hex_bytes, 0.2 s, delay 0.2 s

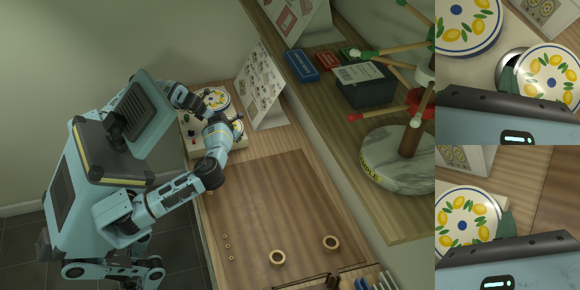R 23 1321 1371, 41 83 38, 66 1 -75, 0. L -102 1314 1513, 38 83 41, 69 3 -72, 0. Base. Camera 1420, -4 70 71, 100 6 0

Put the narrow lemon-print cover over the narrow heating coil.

800800800800800800FFF800800800800800800FEE7FE82F839
